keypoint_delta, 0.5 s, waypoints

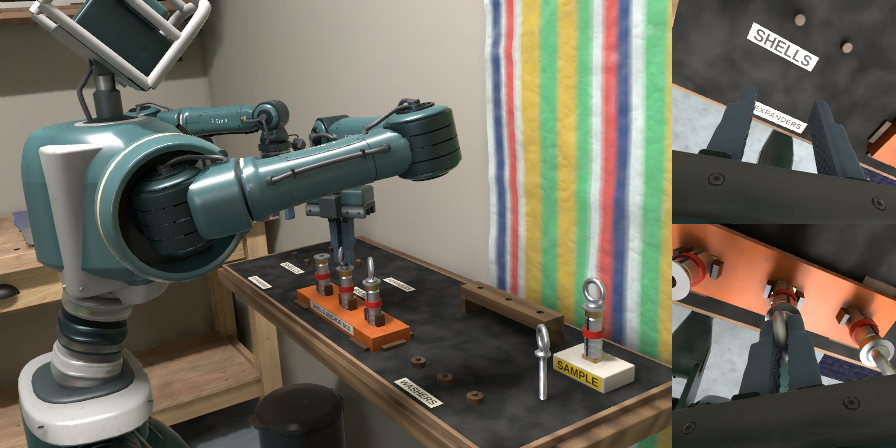R -14 351 1122, 0 100 0, 89 0 -46, 8. L -144 340 1427, 1 100 0, 68 -1 -73, 42. Base. Camera 484, -2 25 97, 100 8 0

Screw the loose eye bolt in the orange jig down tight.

R500500500527500511473500490 L500500500 B500500500
